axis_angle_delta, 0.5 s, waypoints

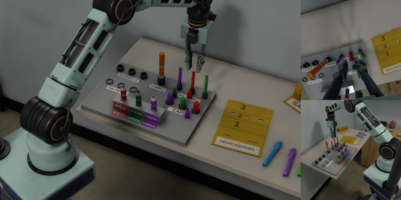R 654 8 155, 1 0 -100, 32 -95 0, 25. Base. Camera -453 -878 1270, 52 52 -67, 71 -70 0

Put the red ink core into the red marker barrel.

position: 0.1 0.1 -2.0
base: 0.0 0.0 0.0
